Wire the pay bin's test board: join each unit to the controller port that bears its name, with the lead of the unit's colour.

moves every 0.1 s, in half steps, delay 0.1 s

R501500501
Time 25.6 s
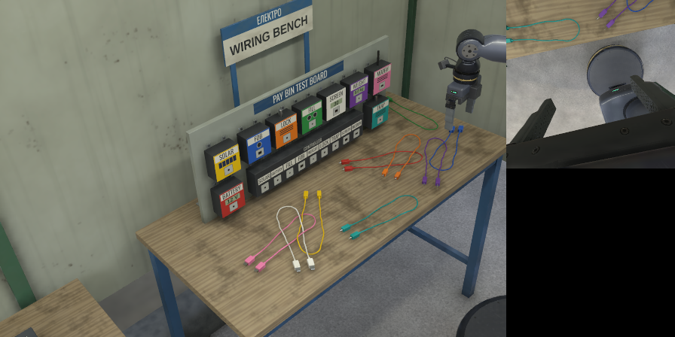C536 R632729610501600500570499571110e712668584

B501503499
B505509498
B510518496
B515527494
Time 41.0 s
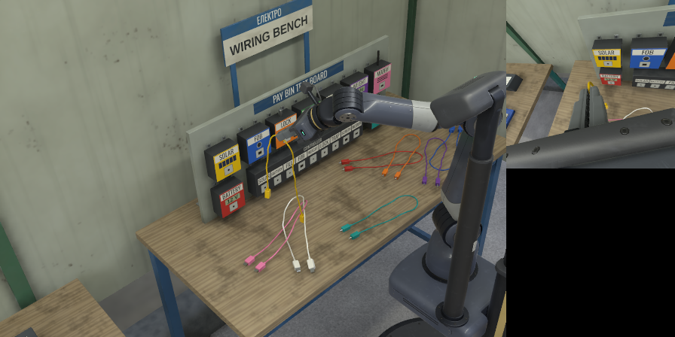C536 R500711577427558537545499589003e625694563

hold
hold
hold
hold
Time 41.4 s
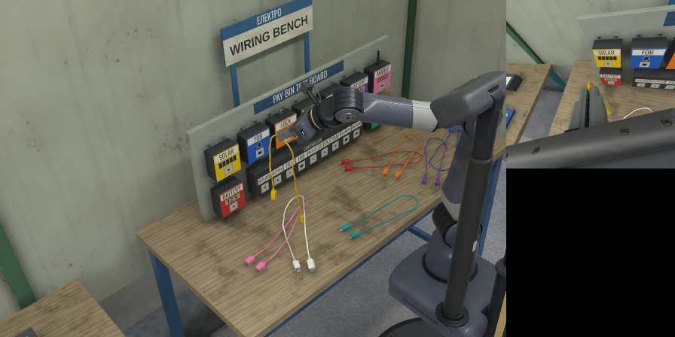C536 R500711577427558537545499589003e625694563

hold
hold
hold
hold
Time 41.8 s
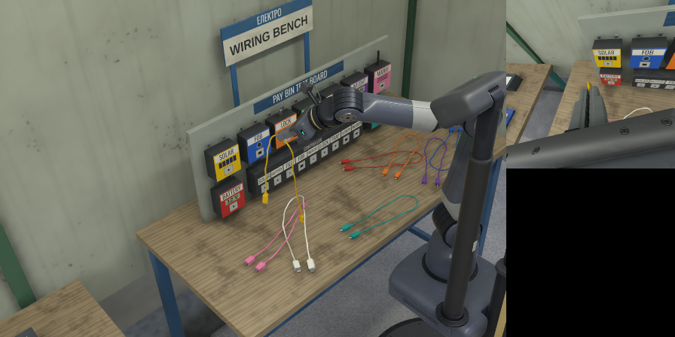C536 R500711577427558537545499589003e625694563

hold
hold
hold
hold
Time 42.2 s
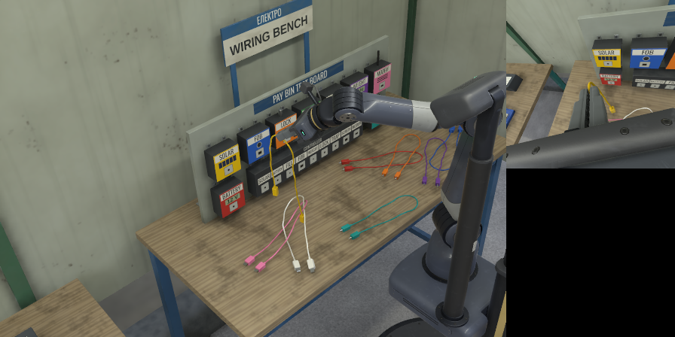C536 R500711577427558537545499589003e625694563

hold
hold
hold
hold
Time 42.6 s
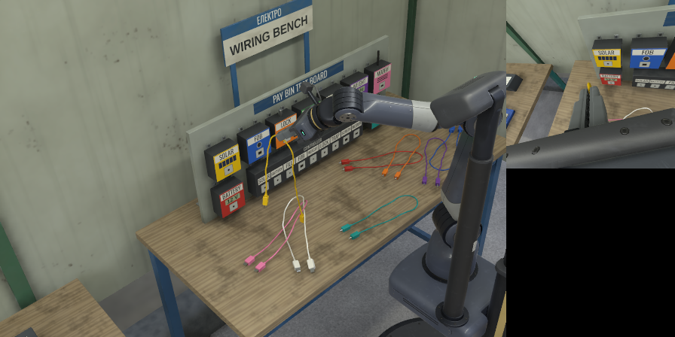C536 R500711577427558537545499589003e625694563

hold
hold
hold
hold
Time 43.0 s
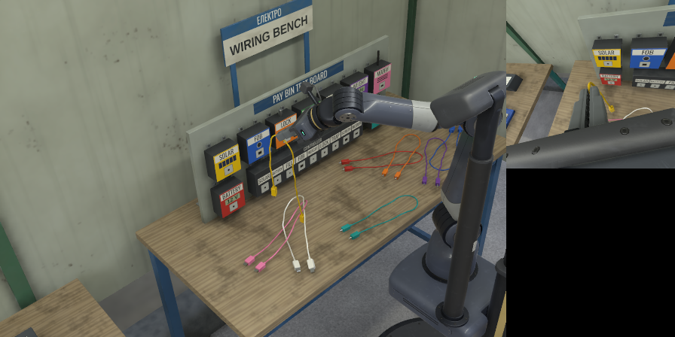C536 R500711577427558537545499589003e625694563

hold
hold
hold
hold
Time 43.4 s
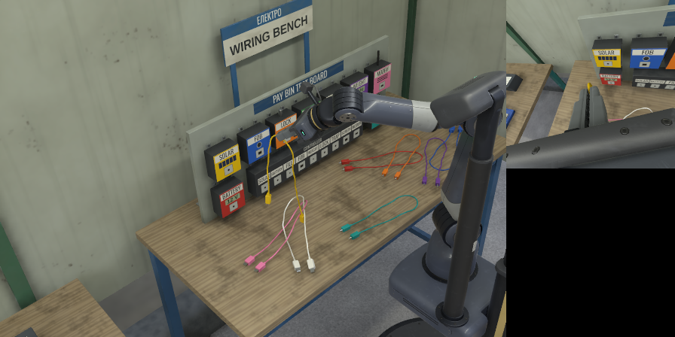C536 R500711577427558537545499589003e625694563

hold
hold
hold
hold
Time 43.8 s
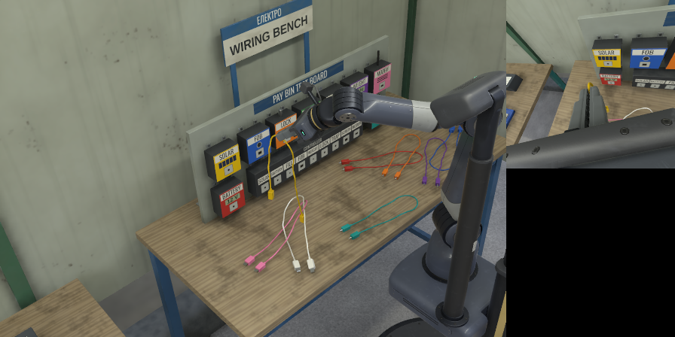C536 R500711577427558537545499589003e625694563

hold
hold
hold
hold
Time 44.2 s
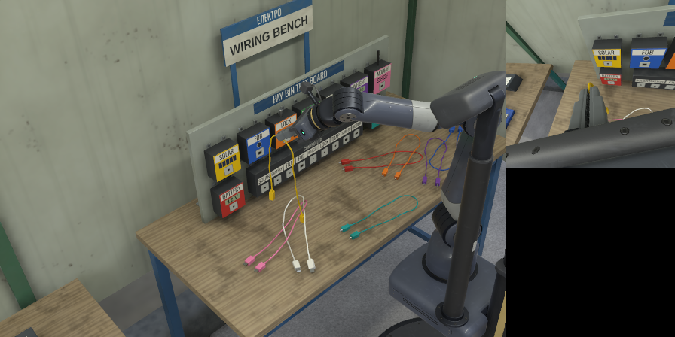C536 R500711577427558537545499589003e625694563

hold
hold
hold
hold
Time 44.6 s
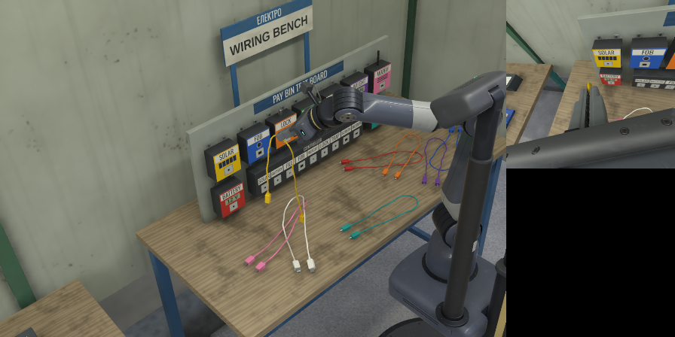C536 R500711577427558537545499589003e625694563

hold
hold
hold
hold
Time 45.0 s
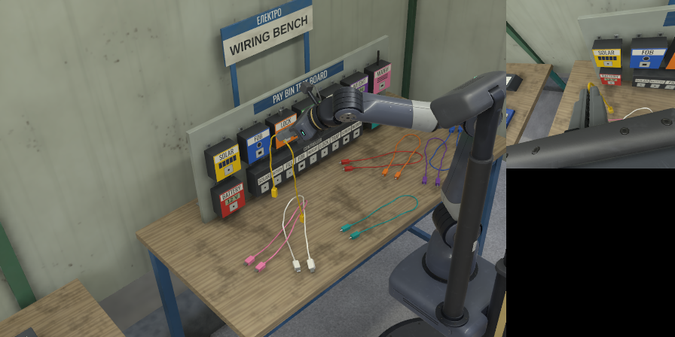C536 R500711577427558537545499589003e625694563

hold
hold
hold
hold
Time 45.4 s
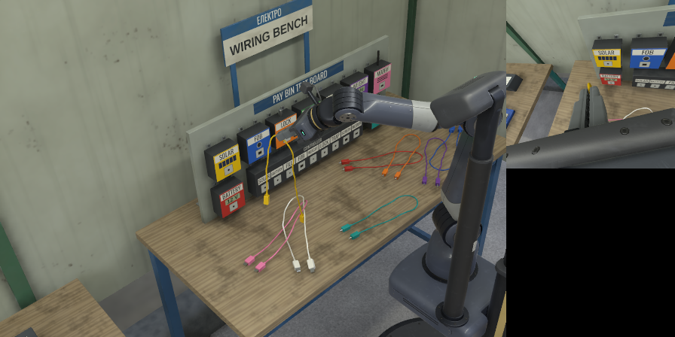C536 R500711577427558537545499589003e625694563

hold
hold
hold
hold
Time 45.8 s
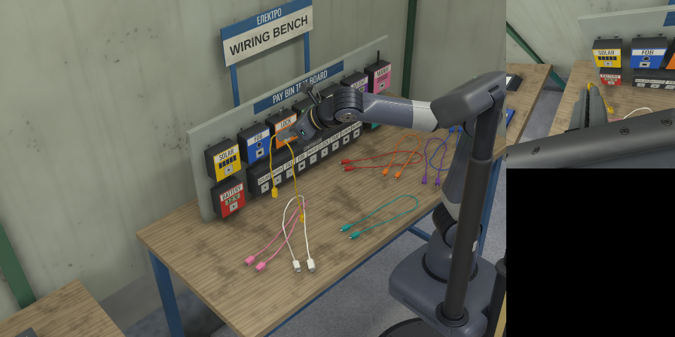C536 R500711577427558537545499589003e625694563

hold
hold
hold
hold
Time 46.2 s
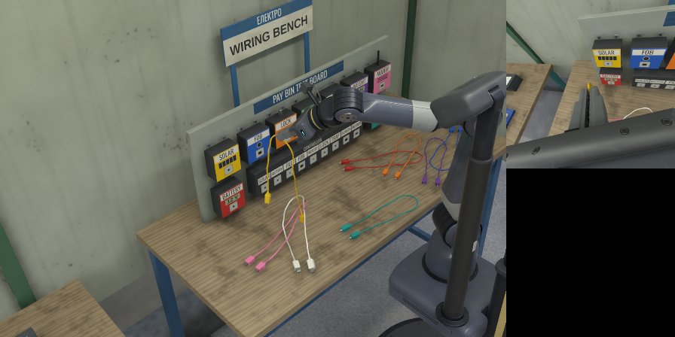C536 R500711577427558537545499589003e625694563

hold
hold
hold
hold
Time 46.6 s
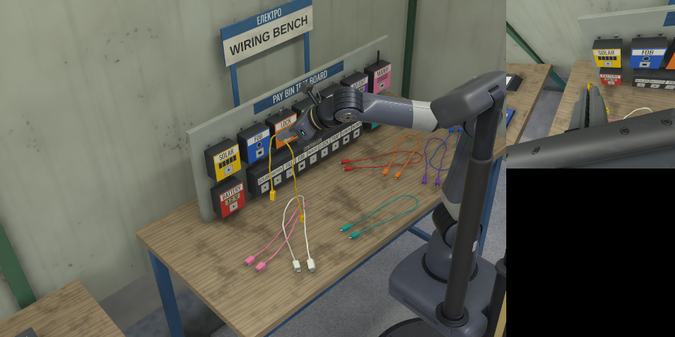C536 R500711577427558537545499589003e625694563

hold
hold
hold
hold
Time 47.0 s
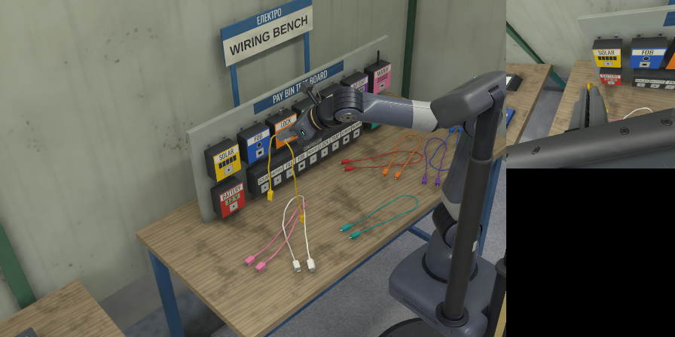C536 R500711577427558537545499589003e625694563

hold
hold
hold
hold
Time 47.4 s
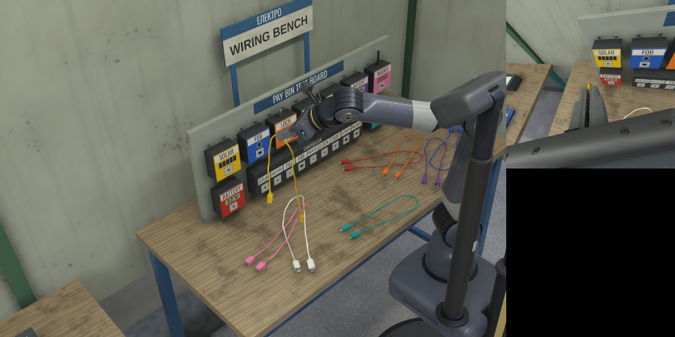C536 R500711577427558537545499589003e625694563

hold
R503486503502496504500
R503468503502494507500
R505448504502492507500
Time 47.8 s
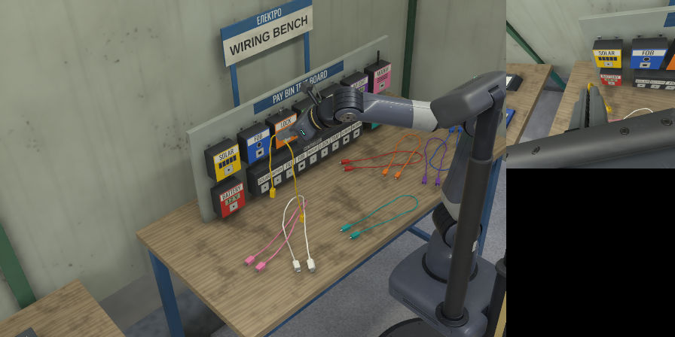C536 R500710577427557537544499590003e626694563

R505436504504490508500
R505430504504490511500
R505432504504490511500
R505444504504492508500
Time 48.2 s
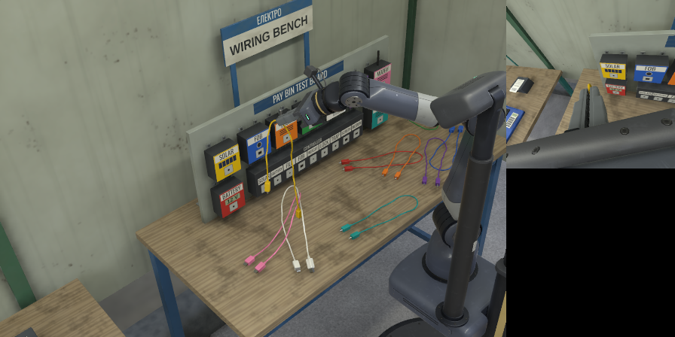C536 R500695578420550532537500593003e627694563

R503460503502494507500
R502480501
hold
hold
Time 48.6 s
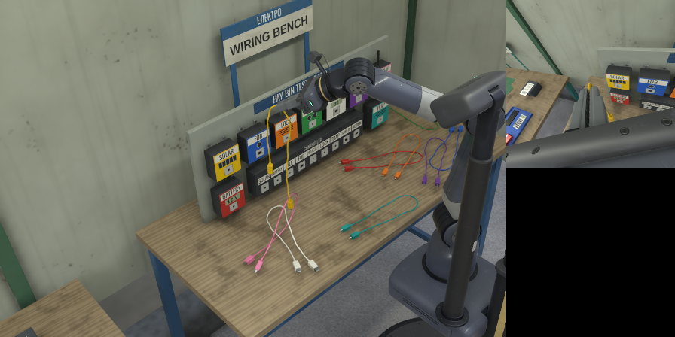C536 R501688578417547530534500594003e627694563

hold
hold
hold
hold
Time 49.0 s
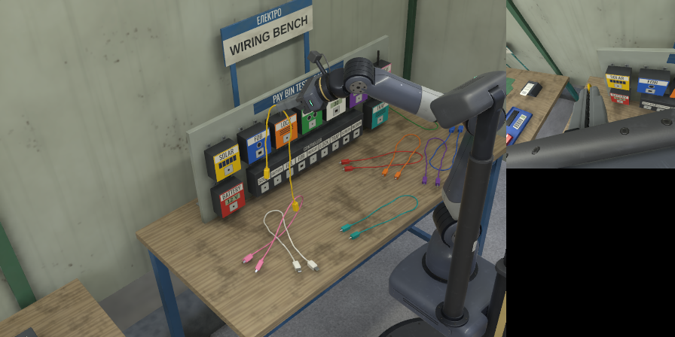C536 R501688578417547530534500594003e627694563

hold
hold
hold
hold
